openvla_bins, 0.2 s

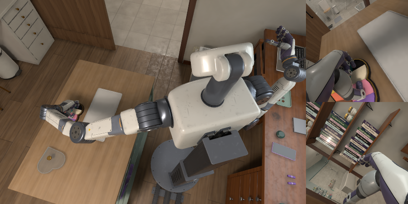R 603 -334 950, -69 -69 24, 73 -63 28, 96, tips 15 -12 123, 21 106 124, 4 106 125, -13 107 122, -28 104 102. L -499 62 1246, 16 48 86, -27 86 -43, 24, tips 16 -19 107, 16 -74 108, 6 -44 72, -10 -40 62, -22 -40 56. Base. Camera 1164, 1 -45 -90

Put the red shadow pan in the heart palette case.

128 128 128 128 128 128 255 128 128 128 128 128 128 128 128 128 128 128 128 128 128 128 128 128 128 128 128 128 65 128 128 128 128 128 128 128 128 128 128 128 130 128 128 129 128 128 128
